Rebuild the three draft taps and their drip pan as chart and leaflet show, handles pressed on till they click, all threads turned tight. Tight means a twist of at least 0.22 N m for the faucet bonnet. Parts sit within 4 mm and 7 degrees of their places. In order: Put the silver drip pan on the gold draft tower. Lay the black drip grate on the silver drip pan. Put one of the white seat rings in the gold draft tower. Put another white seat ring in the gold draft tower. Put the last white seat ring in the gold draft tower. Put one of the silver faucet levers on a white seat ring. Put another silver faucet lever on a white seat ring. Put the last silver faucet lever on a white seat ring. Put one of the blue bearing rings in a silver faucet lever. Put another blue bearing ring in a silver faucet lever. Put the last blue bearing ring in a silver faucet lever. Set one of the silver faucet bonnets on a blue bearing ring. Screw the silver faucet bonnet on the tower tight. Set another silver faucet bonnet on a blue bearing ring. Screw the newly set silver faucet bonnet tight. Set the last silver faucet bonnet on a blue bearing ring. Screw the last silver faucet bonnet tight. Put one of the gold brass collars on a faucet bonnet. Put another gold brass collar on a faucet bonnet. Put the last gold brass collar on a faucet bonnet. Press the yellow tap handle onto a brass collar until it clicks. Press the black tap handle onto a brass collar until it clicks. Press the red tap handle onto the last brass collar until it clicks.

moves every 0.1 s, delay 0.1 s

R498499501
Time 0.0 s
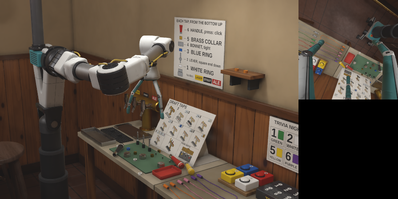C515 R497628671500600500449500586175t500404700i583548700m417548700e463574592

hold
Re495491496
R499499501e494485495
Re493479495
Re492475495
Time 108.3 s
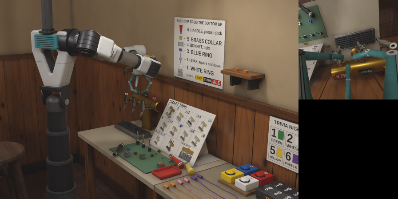C515 R480663873499600500521500598028t500480668i518510667m482510668e497598781

R472501540500524499500
R472501540500525499500
R473501540501525499500
R472501541501524500500
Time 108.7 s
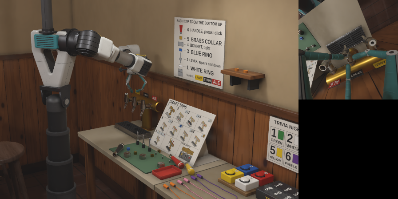C515 R471663887500600499548501588028t500480668i518510667m482510668e485599795

R472501541501524499500
R472501541501524499500
R477501533501520499500
R486500520
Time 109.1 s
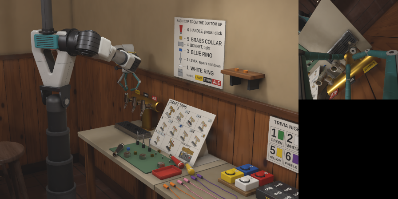C515 R462664901500600499571501570028t500480668i518510667m482510668e470596808

R494500507501505500500
hold
hold
hold
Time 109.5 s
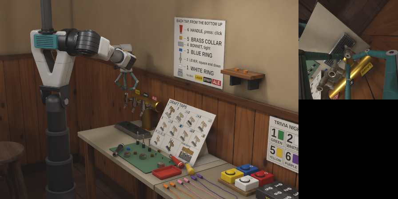C515 R460665905500600500576501565028t500480668i518510667m482510668e463594813

R498498499
hold
R498499498
R498506493e505503496
R498512488
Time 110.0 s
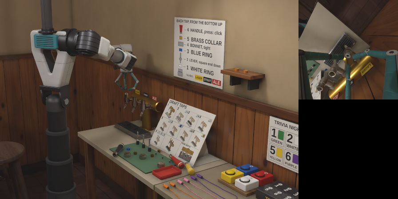C515 R460665905500600500576500565028t500480668i518510667m482510668e464594812

R498513488
R498510492
R498507497
R498506499
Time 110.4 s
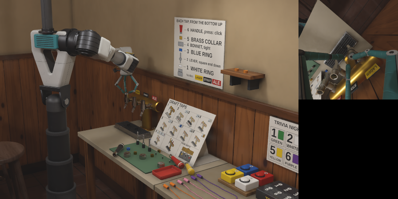C515 R460669902500600500576500565028t500480668i518510667m482510668e467597809

R498506499
R499505499
R499504498
Ri501500502
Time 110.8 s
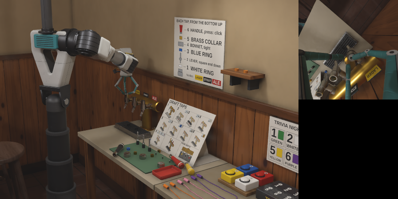C515 R460671902500600500576500565027t500480668i517510665m482510668e466598809

R499503498i501500503
Ri501501504
Ri501501504
Ri501501505
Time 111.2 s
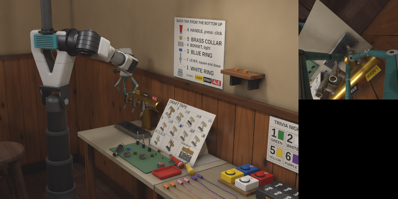C515 R460671902500600501576500565027t500480668i517509665m482510668e466598809

R499501498i502502505
R500496498
R500487496i502502505
R501473493499498500500i502502504
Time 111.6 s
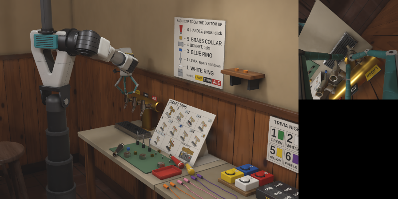C515 R460670902500600500576500565028t500480668i518510668m482510668e466598809

R503464483500493500500i501501501
R507465466500487499500i499499498
R510472451500481500500i499499497e545505465
R512477444499478500500i499499497e547504459
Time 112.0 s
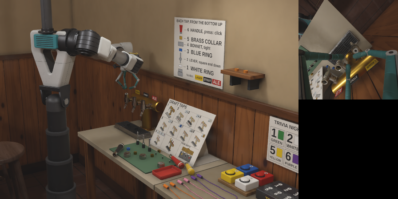C515 R462660895500600501569499572029t500480668i519511670m482510668e473597805

R510482453499481500500
R505489471
R500495487
hold
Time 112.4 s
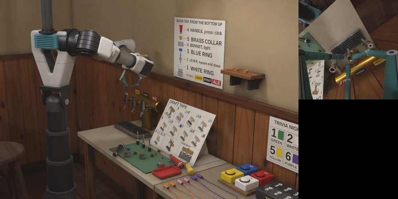C515 R465654880500600501554499584028t500480668i518510667m482510668e487599793

R497499500499499500500
hold
hold
Rt500499501i500500501
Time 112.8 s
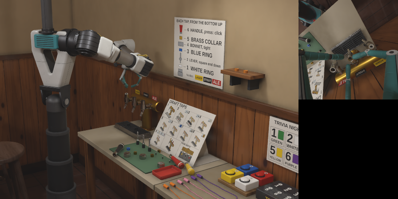C515 R465654880500600500553500585028t500480668i518510667m482510668e487599793

Rt500490510i507504510m493504510
Rt500467526i527515526m473516526
Rt500442530i550529531m450529531
Rt500443520i555532520m445532520
hold
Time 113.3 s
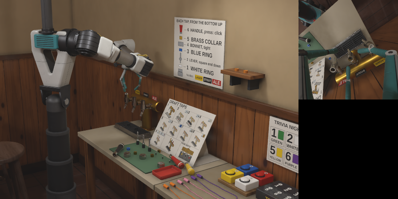C515 R465654880500600500553500585094t500445694i546526694m454526694e487599793

Rt500482499i516509499m484509499
hold
hold
R511505481500496500500t500503500i498499500m502499500
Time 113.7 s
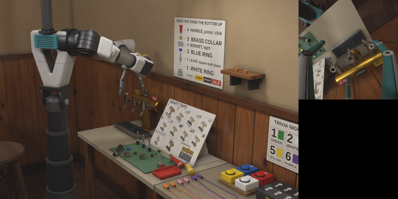C515 R465654880500600500553500585175t500405700i583548700m417548700e487599793

R523512463500491500500t500510500i493496500m507496500
R533517449500487500500t500512500i490494500m510494500
R535519445500486500500t500512500i491495500m510494500
R531522444500486500500t500512500i491495500m510495500
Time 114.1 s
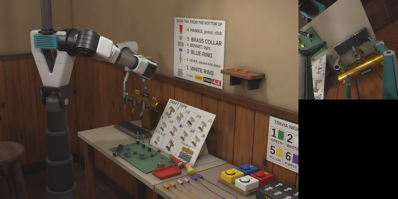C515 R471658871500600500546500589161t500414700i576544700m424544700e494601783

R526526444500486500500t500512500i491495500m510495500
R518531444499485500500t500512500i491495500m510495500
R511535445499485500500t500512500i491495500m510494500e518502445
R504540447499485500500t500512500i491495500m510494500
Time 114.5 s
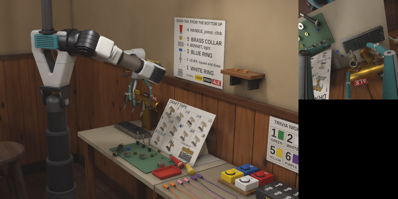C515 R481667852500600501530499595133t500429700i565537700m437537700e503604763

R498542448500486500500t500512500i491495500m510494500
R494545449500486500500t500512500i491495500m510494500
R493545449500486500500t500512500i490494500m510494500
R492545450500486500500t500512500i490494500m510494500
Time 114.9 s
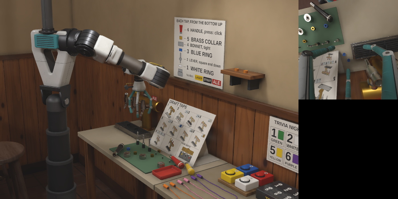C515 R482681834500600500513500599104t500445700i554531700m449530700e507605745

R492542453500487500500t500512500i490494500m510494500
R494529466500491500500t500512500i490494500m510494500
R496515482500495500500t500512500i490494500m510494500
Rt500512500i490494500m511494500
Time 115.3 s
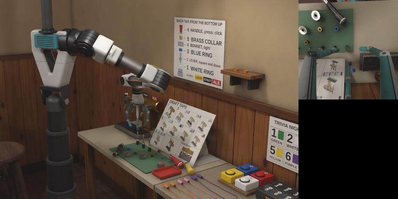C515 R480696818500600500498500600075t500460700i541524700m461522700e507606732

Rt500512500i489494500m511494500
Rt500512500i489494500m511494500
Rt500505500i489494500m511494500
Rt500505500i489493500m505497500
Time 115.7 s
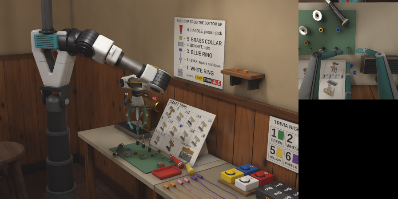C515 R480697816500600500496500600044t500476700i528516700m475515700e507606731

R499498500t500502500i495497500m505497500
Rt500501500m501499500
Rt500507498i492496497m510494497
Rt500501500i498499500m501499500
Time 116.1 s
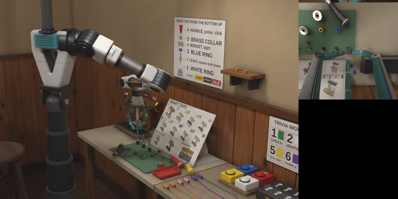C515 R480697816500600500496500600029t500480700i519511700m482511700e507606731

Rt500499500
hold
hold
hold
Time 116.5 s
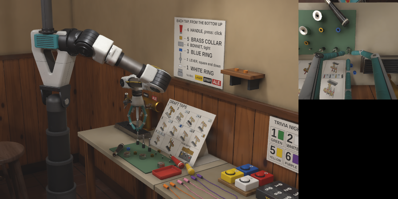C515 R480697817500600500496500600026t500480699i517510700m483510700e507606731

R499513500
R499526500
R498534500
R498531500
R499521499
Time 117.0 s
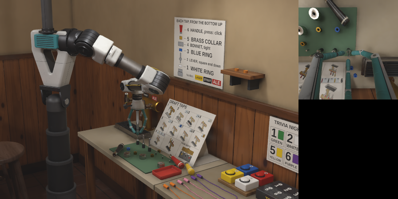C515 R480704817500600500496500600026t500480699i517510700m483510700e506609732

R499510499
hold
Rt500502500i497498500m503498500
Rt500504500i495497500m505497500
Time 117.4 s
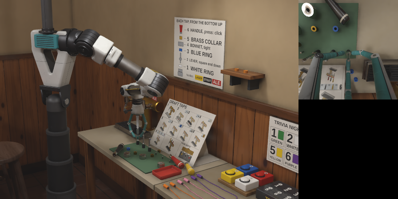C515 R480710817500600500496500600026t500480699i517510700m483510700e504611732

Rt500504500
Rt500504500i495497500m505497500
Rt500504500i495497500m505497500
Rt500504500i495497500m505497500
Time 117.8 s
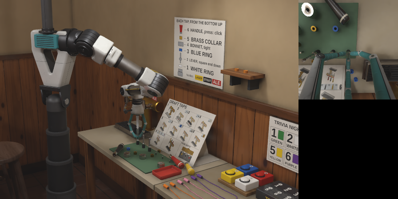C515 R480710817500600500496500600015t500485699i512507700m488507700e504612732

Rt500504501i495497500m505497500
Rt500504500i495497499m501500499
Rt500505500i499500499
Rt500503499i495497498m506497498
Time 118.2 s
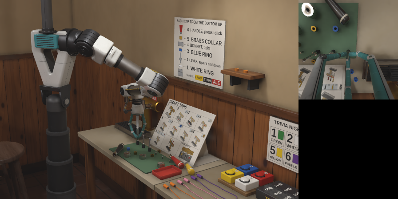C515 R480710817500600500496500600005t500489700i507504700m492504700e504612732

Rt500504498i493496497m509495497
Ri493495497
Rm506496498
hold
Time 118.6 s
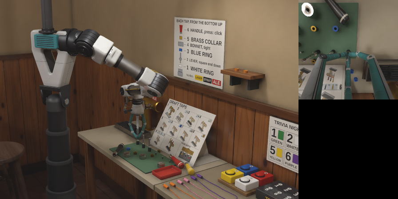C515 R480710817500600500496500600004t500490699i507504700m494504699e504612732

hold
R498480502
R497462507e509485504
R494450521
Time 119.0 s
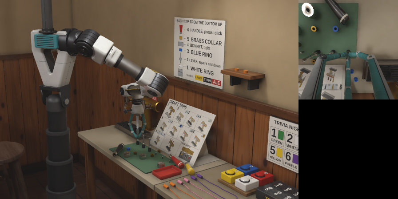C515 R480709817500600500496500600004t500490699i507504700m493504700e505611732

R491450534499500500500
R488452545
R487453549
R487454549
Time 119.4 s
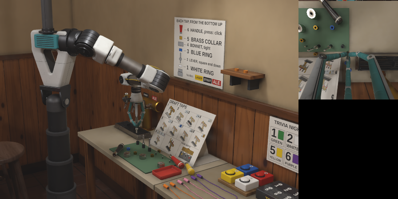C515 R478692827500600500496500600004t500490699i507504700m493504700e506608741

R487454549499500500500
R487454550
R487455551
R487457552
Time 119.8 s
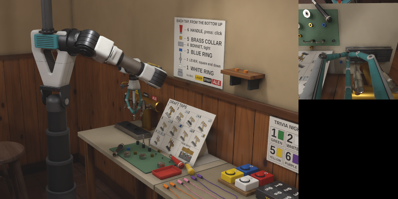C515 R474677844500600499497501600004t500490699i507504700m493504700e503607758

R486460553
R485464555500500499500
R485468558
R485472560i494497498
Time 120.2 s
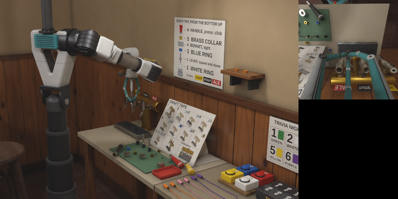C515 R470663862500600499497501600004t500490699i507504700m493504700e497602777

R484476562e467476556
R484478562
R484478562500500499500
R484479562
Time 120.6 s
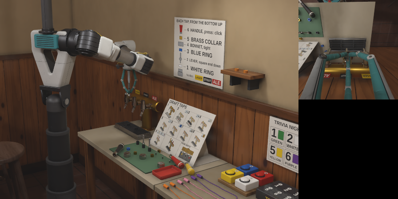C515 R465655884500600498497502600004t500490699i507504700m493504700e486595796

R484480559
R488486541
R493492520
hold
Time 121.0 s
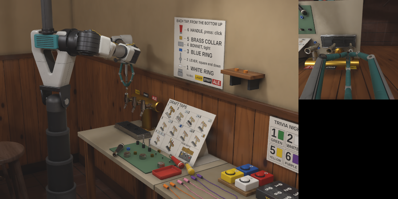C515 R460649904500600497497503600004t500490699i507504700m493504700e467584814

hold
R500498499
hold
hold
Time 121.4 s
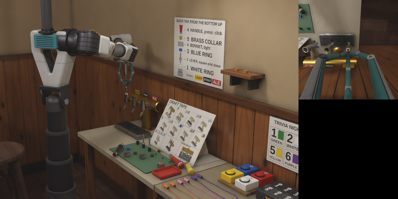C515 R460649905500600498497502600004t500490699i507504700m493504700e466583815

R500502494507499502500t500508497i489495496m510494496
R502506488514500504500m511494495
R505510482520500506500t500508497i488494495m512494495
R504508482521500507500m512493495
